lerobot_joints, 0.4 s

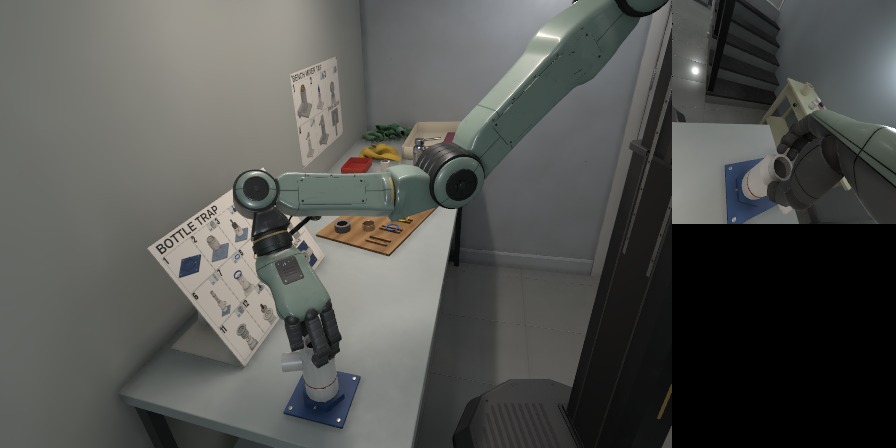R joints -17 41 60 38 -108 -95, 607 283 135, 0 0 -100, -53 85 0, 46, tips 20 24 148, 31 89 150, 8 89 149, -13 48 80. Torso joints 735. Base. Camera 487 779 617, 11 -88 -47, -99 -7 -10
{"j1.pos": -17.2, "j2.pos": 40.6, "j3.pos": 60.5, "j4.pos": 37.8, "j5.pos": -107.6, "j6.pos": -95.2, "grip.pos": 40, "thumb_x.pos": 19.7, "thumb_y.pos": 23.9, "thumb_z.pos": 148.4, "index_x.pos": 31.1, "index_y.pos": 88.7, "index_z.pos": 149.9, "middle_x.pos": 7.9, "middle_y.pos": 88.7, "middle_z.pos": 149.4, "ring_x.pos": -13.3, "ring_y.pos": 48.1, "ring_z.pos": 79.5, "t1.pos": 735.2, "forward.pos": 0.0, "left.pos": 0.0, "turn_left.pos": 0.0}

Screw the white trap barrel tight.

{"j1.pos": -17.2, "j2.pos": 40.9, "j3.pos": 60.1, "j4.pos": 37.7, "j5.pos": -107.8, "j6.pos": -95.7, "grip.pos": 39, "thumb_x.pos": 19.0, "thumb_y.pos": 24.3, "thumb_z.pos": 148.5, "index_x.pos": 31.1, "index_y.pos": 87.8, "index_z.pos": 149.9, "middle_x.pos": 7.8, "middle_y.pos": 88.2, "middle_z.pos": 149.3, "ring_x.pos": -13.3, "ring_y.pos": 48.2, "ring_z.pos": 79.0, "t1.pos": 735.2, "forward.pos": 0.0, "left.pos": 0.0, "turn_left.pos": 0.0}
